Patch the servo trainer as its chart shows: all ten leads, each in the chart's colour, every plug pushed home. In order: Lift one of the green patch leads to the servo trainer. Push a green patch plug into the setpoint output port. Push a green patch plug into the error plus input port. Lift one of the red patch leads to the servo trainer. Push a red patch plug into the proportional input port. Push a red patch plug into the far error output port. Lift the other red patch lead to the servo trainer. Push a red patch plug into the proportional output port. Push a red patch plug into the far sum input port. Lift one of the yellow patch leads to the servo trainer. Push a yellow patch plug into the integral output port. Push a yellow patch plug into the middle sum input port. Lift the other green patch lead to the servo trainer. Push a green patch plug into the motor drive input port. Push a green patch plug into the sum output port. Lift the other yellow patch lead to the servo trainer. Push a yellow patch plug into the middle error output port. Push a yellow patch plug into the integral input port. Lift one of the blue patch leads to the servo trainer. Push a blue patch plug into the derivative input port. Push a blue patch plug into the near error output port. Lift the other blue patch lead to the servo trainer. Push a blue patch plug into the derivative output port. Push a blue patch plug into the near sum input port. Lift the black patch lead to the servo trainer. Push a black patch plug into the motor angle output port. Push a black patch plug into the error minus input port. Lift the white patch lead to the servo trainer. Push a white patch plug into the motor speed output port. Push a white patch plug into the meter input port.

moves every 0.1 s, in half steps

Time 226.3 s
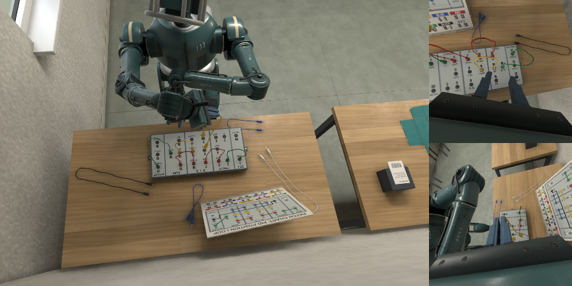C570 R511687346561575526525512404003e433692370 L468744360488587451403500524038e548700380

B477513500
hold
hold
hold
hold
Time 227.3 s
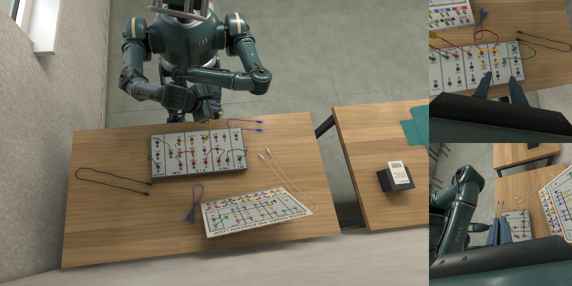C570 R513687349562574526525512404003e436692376 L470744364488587451403500524038e551700386

hold
hold
hold
hold
R500508500
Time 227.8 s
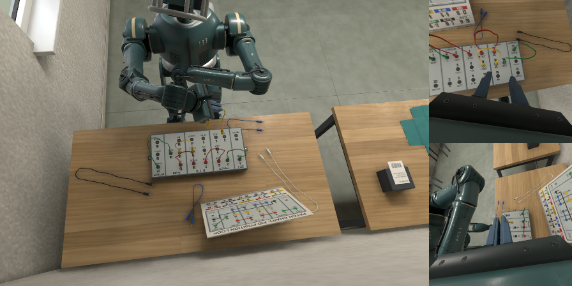C570 R513687349562575526525512404003e436692376 L470744364488587451403500524038e551700386

R500518500 L503500500
R498528499 L521504498498494499500
R500536500 L545508497498486499500
R500548500 L572510497496478499500
R500556500 L592512494494472498500
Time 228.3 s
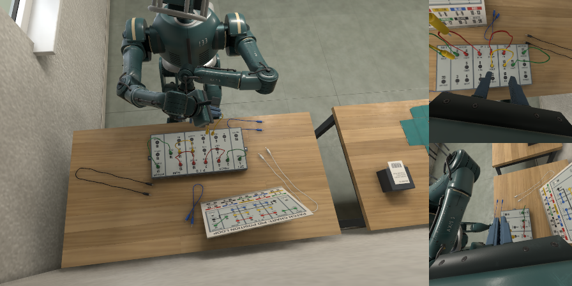C570 R513697349562575526525512404003e432699373 L481746363494585448401501512038e557700388

R500566500 L598514494494470498500
R500574500 L596518495492470497500e562502524
R500578500 L584532496491470498500
R500576500e475550494 L571548496490470500500
R500570500e478544496 L561568496488472499500
